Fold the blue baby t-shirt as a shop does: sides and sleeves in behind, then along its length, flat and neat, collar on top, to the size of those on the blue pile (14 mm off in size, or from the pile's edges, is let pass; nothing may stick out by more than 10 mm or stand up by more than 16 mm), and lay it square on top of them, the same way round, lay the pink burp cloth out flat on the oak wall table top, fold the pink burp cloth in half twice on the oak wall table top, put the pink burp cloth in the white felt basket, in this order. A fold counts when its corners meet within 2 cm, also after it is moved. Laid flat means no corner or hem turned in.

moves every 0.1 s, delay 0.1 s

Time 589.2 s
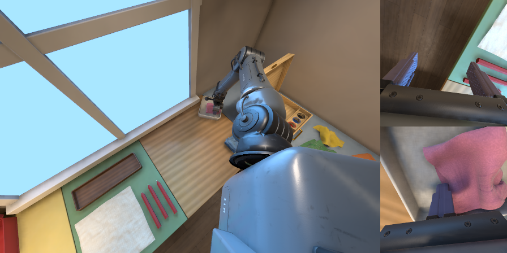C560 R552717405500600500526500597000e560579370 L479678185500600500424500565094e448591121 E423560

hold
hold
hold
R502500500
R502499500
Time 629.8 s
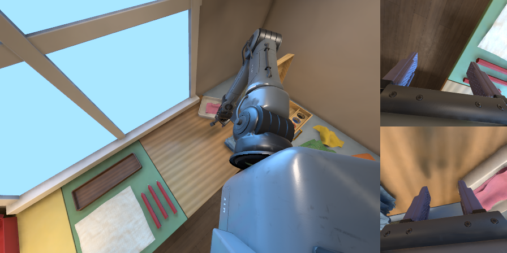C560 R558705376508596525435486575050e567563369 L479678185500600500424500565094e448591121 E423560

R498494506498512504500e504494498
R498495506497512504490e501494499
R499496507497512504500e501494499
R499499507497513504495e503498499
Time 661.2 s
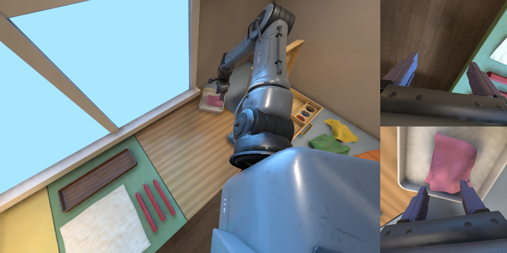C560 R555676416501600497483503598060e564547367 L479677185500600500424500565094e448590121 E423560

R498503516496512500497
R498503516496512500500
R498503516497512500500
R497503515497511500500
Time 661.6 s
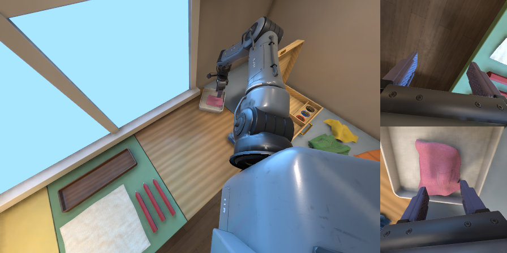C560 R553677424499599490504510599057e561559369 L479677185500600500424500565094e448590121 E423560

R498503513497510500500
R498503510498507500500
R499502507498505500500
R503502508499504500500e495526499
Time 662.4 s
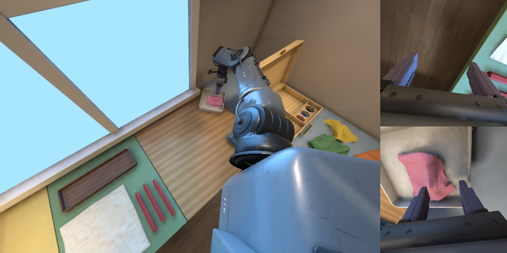C560 R554681430496598483523517596057e552583370 L479677185500600500424500565094e448590121 E423560

R494498509e473521497
R493493510e482510498
R497496505501500500500e494502500
hold
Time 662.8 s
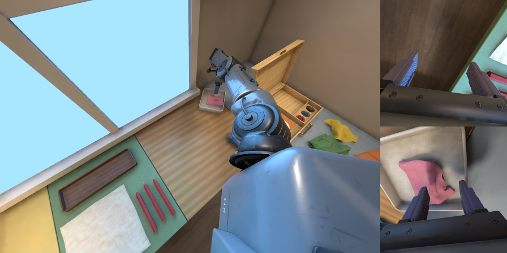C560 R552680433495598483526518595057e545589369 L479677185500600500424500565094e448590121 E423560

hold
R500501499500500500497
R498502499501500499493
R498503498
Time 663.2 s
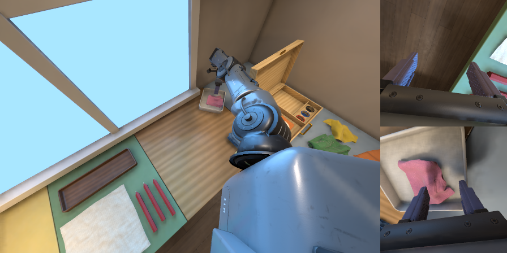C560 R552680433495598483526517595057e545589369 L479677185500600500424500565094e448591121 E423560

R499504497501500500489
R499504497502500500500e499505499
R499505497502500499484e498505499
R498505498502500499500e495506498
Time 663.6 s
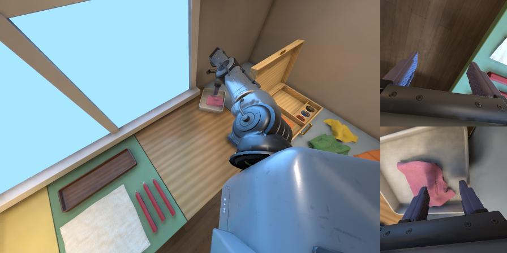C560 R551682432496599486526515595057e544590369 L479677185500600500424500565094e448590121 E423560

R498506497502500500478e492508498
R499507497502500500500e490510497
R500507497502500499500e489508497 L500500500
R499507497e494505498
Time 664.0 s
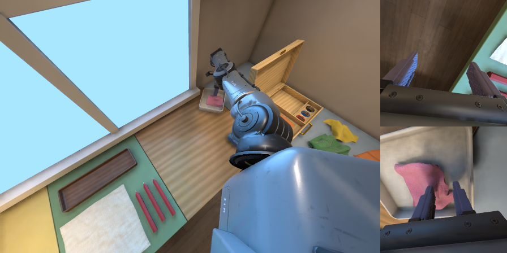C560 R551685430497599490526511596035e540595368 L479677185500600500424500565094e448590121 E423560

R498508497
R499507498
R500507499
R499508499e507501500
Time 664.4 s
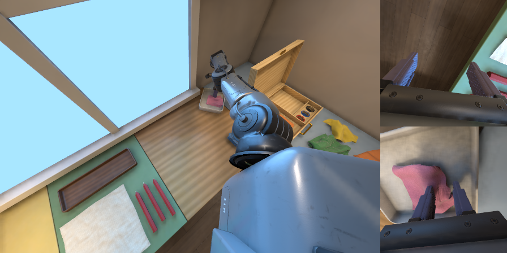C560 R550688429497599490526511596035e539596367 L479677185500600500424500565094e448590121 E423560

R499507499
R500506499
R500506499
R499506499e509499500
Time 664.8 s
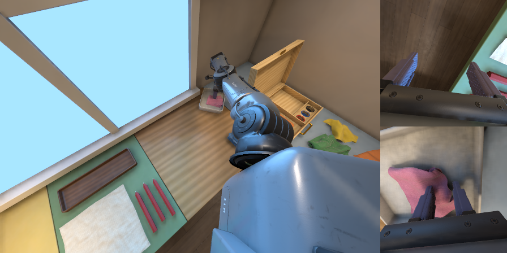C560 R550691429497599490526511596035e541597367 L479677185500600500424500565094e448590121 E423560

R499505500e510497501
R499505500e504500500
hold
hold
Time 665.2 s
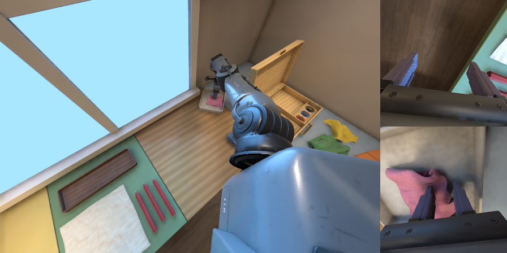C560 R550692429497599490526511596034e544596367 L479677185500600500424500565094e448590121 E423560

hold
hold
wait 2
R499502500
hold
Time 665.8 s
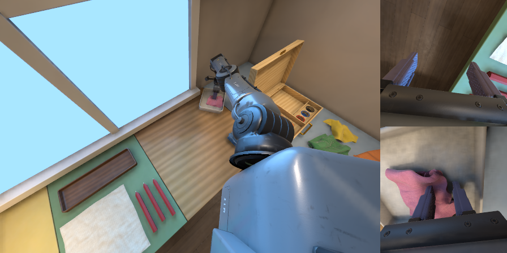C560 R550692429497599490526511596035e544596367 L479677185500600500424500565094e448590121 E423560

hold
R499502499
hold
hold
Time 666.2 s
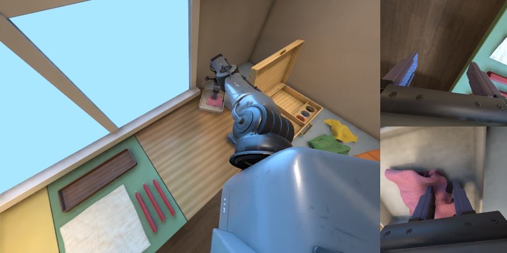C560 R550693429497599490526511596035e544596367 L479677185500600500424500565094e448590121 E423560

R499503499
hold
hold
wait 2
Re506498501
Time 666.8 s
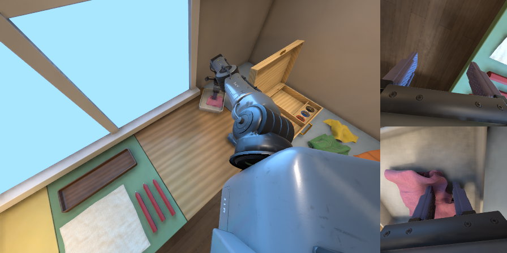C560 R550693429497599490526511596035e544596367 L479677185500600500424500565094e448590121 E423560

Re513494502
Re515493502
Re515492502
Re514492502
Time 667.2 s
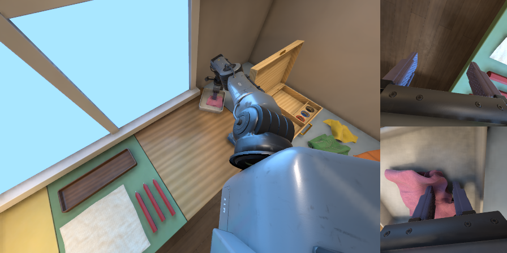C560 R550693429497599490526511596034e550593368 L479677185500600500424500565094e448591121 E423560

R499502500e512490502
Re510489502
Re508489502
Re507489502
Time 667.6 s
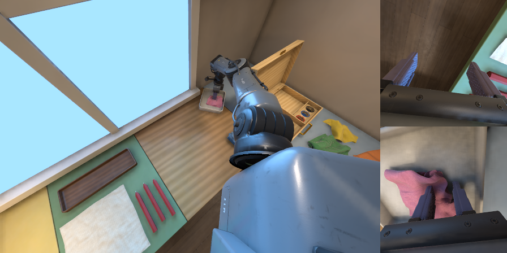C560 R550693429497599490526511596035e554589368 L479677185500600500424500565094e448590121 E423560

R499500499
R500498499
R500495500
R500493500
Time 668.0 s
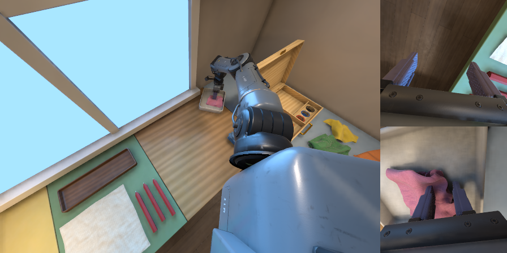C560 R550692429497599490526511596034e556585369 L479677185500600500424500565094e448590121 E423560

R501492501
R501491501e504485502
R501491502501500500500e504478502
R501491502e498473504
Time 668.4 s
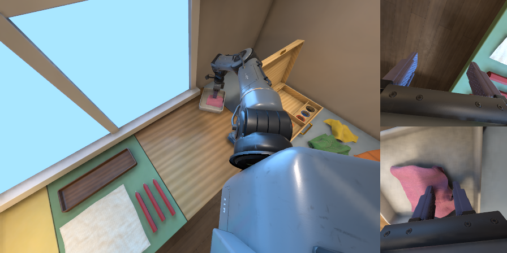C560 R550689429497599490526511596035e558580370 L479677185500600500424500565094e448590121 E423560

R501493499499497500500e493477503
R502494498499492500500e495484502
R504495499500487500500e498490501
R506494500500485500500e499492501
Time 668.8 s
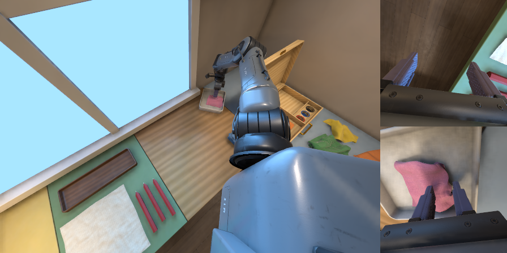C560 R551685429498599490518511598035e557569371 L479677185500600500424500565094e448591121 E423560

R508495500500485500500e498492499
R508496501500485500500e497493501
R508498501500485500500
R508499501500485500500
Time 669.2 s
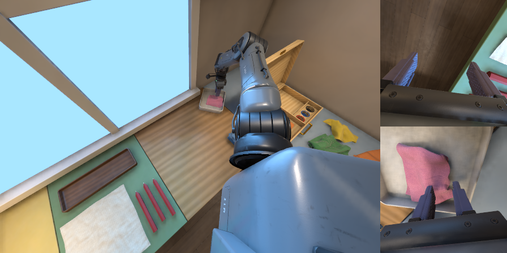C560 R554683429501599489495511599035e556566371 L479677185500600500424500565094e448590121 E423560

R508500500500486500500
R507501500500487500500
R506502501500489500500
R506503501500490500500
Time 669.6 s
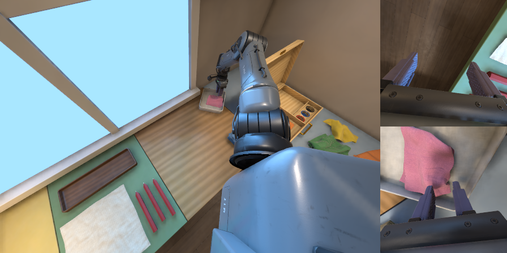C560 R557683429503599490474511596035e555566371 L479677185500600500424500565094e448590121 E423560

R505503501500491500500
R505502501500493500500
R503502501500495500500
R501501500
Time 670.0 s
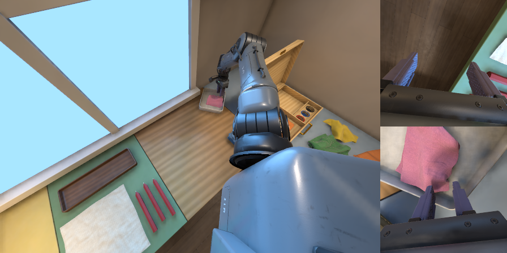C560 R560684430504599490462511592035e555567371 L479677185500600500424500565094e448590121 E423560

hold
hold
hold
hold
Re505503500
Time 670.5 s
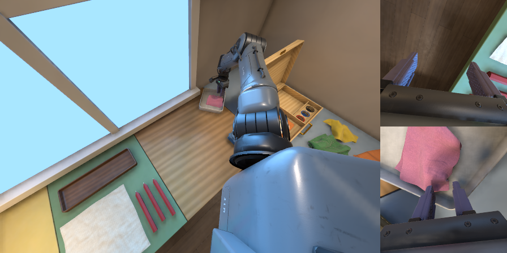C560 R560685430504599490461511592035e555567371 L479677185500600500424500565094e448590121 E423560

hold
Re505505500
hold
Re505506500
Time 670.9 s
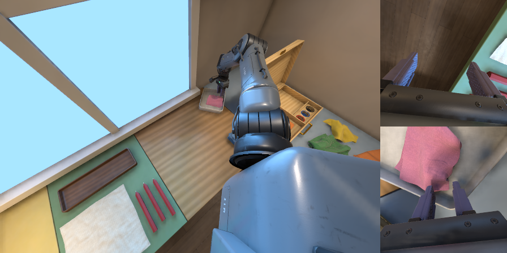C560 R560685430504599490461510592035e557569371 L479677185500600500424500565094e448590121 E423560

hold
hold
Re503504500
R500500500
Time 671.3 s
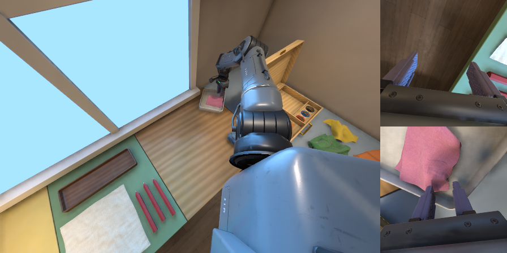C560 R560685430504599490461511592035e559571371 L479677185500600500424500565094e448591121 E423560

hold
hold
Re502504499
hold
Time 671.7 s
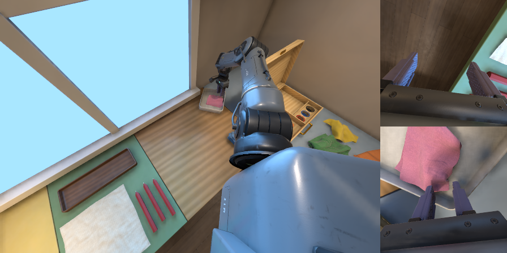C560 R560684430504599490461511592035e559571371 L479677185500600500424500565094e448590121 E423560

hold
hold
hold
R500502500
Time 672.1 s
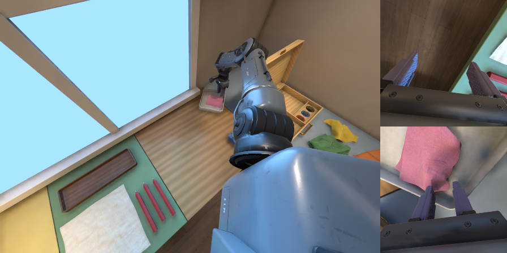C560 R560685430504599490461511592035e559572370 L479677185500600500424500565094e448590121 E423560

R500504500500501500500
R500505499
R500506499
R501507500500501500500
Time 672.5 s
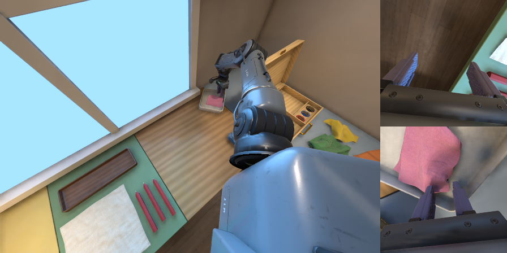C560 R560686429504599490462511592035e559573370 L479677185500600500424500565094e448590121 E423560

R501508500
R500508500500501500500
R500508500
R500507500500501500500e497503500
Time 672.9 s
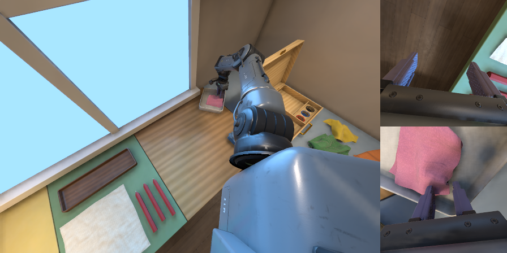C560 R560690429504599490464511593035e558578370 L479677185500600500424500565094e448590121 E423560

R501507499
R500506500
R501505500500501500500
hold
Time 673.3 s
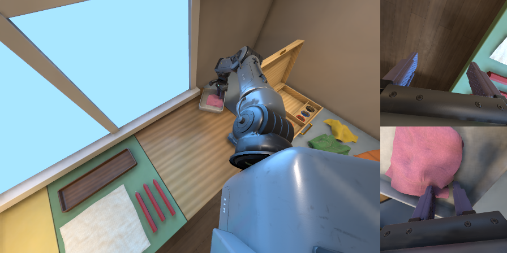C560 R560692429504599490464511593035e557579370 L479677185500600500424500565094e448590121 E423560

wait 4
R500502500
hold
hold
hold
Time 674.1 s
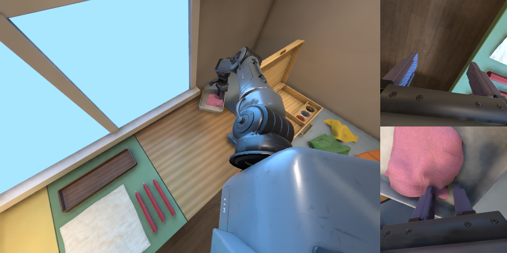C560 R560693429504599490465511593035e557580370 L479677185500600500424500565094e448590121 E423560

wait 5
R500500499
R501498499
R502497500
R502497501
R501497501
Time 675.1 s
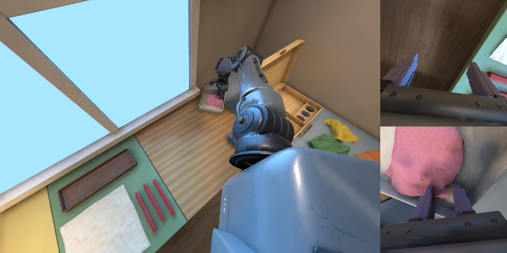C560 R561692429504599490465511593035e558579370 L479677185500600500424500565094e448590121 E423560

R502499501
R502501501
R502503501
R501503501
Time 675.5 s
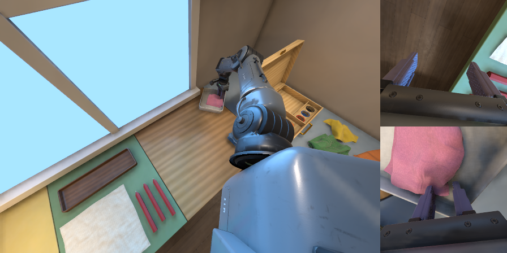C560 R562692430504599490465511593035e558579370 L479677185500600500424500565094e448590121 E423560

R501503501
R501502501
hold
hold
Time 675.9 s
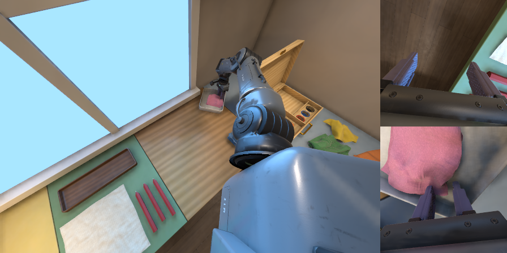C560 R562693430504599490465511593035e557580370 L479677185500600500424500565094e448590121 E423560

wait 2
R500501500
R500502500
hold
R500502500
hold
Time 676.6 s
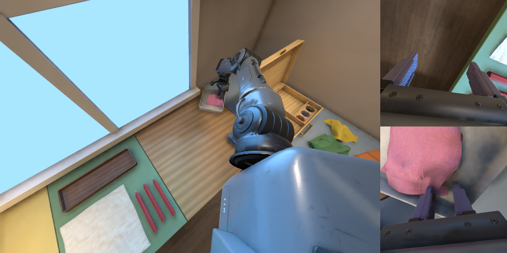C560 R562693430504599490465511593035e557581370 L479677185500600500424500565094e448590121 E423560

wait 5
R500503499500500500495
hold
R500502498500500500489
R501502497
R500502498501500500495
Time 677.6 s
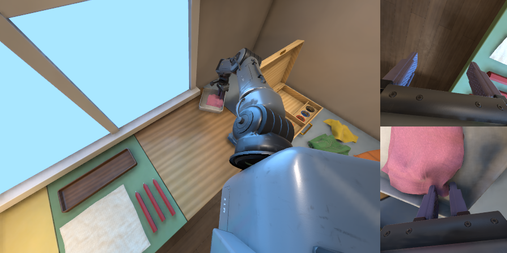C560 R562693430504599489465511593023e557580370 L479677185500600500424500565094e448590121 E423560

R500502498
R500502498500500500494
R500502498
R500502498501500500493
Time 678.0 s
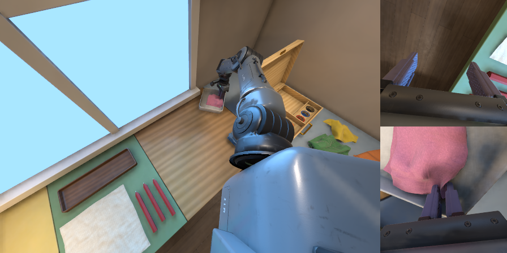C560 R562693429504599489465511593014e558579370 L479677185500600500424500565094e448590121 E423560

R501502497501500500493
R500503497500500500495
R500503496
R499503496
